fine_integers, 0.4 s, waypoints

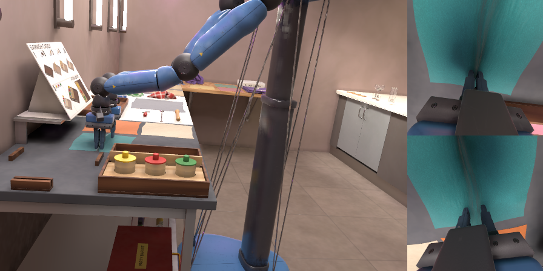R 585 -88 863, 0 0 -100, 99 -13 0, 27. L 607 70 863, 0 0 -100, -99 13 0, 9. Base. Camera 513 1397 1286, -22 -94 -26, -98 20 10
58505,-8831,86316,23609,20696,17,2707,60700,7046,86314,20715,-23607,56,865,0,0,0

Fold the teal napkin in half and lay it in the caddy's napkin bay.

58527,-8845,85877,23620,20708,12,1544,60642,7122,85786,20679,-23562,88,0,11,18,2
